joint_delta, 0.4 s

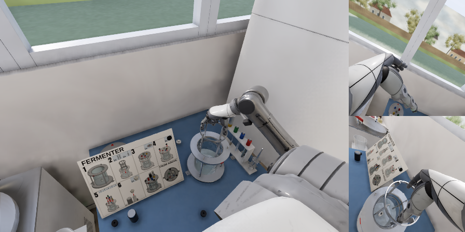R joints -16 41 27 129 68 -83 -22, 399 -487 1063, 2 1 -100, 86 52 3, 58, tips 10 -3 135, 17 96 136, 6 47 80, -11 43 72. L joints 52 67 -3 125 -106 70 -81, 529 143 1512, 27 -85 -45, -96 -26 -7, 104, tips 9 10 133, 25 -112 135, 6 -113 135, -11 -113 131. Torso joints 921. Base. Head -38 44. Camera 118 -51 1623, 57 -44 -70, -61 -79 0

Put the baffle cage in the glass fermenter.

R488453445438446562426545t496464484i500535489m500500500r500500500
